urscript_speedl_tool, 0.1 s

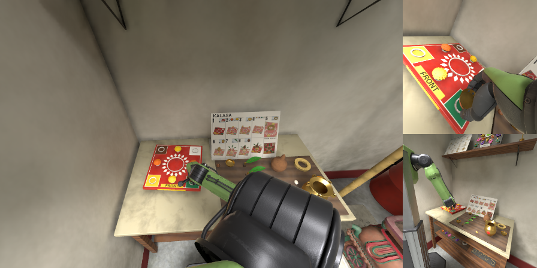R -49 744 422, 0 100 1, -28 -1 96, 44, tips 15 16 124, 24 75 125, 6 75 126, -10 43 56. Base. Head -50 45. Camera 1592, 0 71 71, 100 0 0

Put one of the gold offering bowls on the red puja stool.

speedl(in_tool([0.003, -0.007, 0.034, 0.00, 0.00, 0.00]), a=5)
rq_move(177)
set_thumb([0.000, 0.000, 0.000])
set_index([0.000, 0.000, 0.000])
set_middle([0.000, 0.000, 0.000])
set_ring([0.000, 0.000, 0.000])
set_base([0.000, 0.000, 0.00])
set_head([0.00, 0.00])
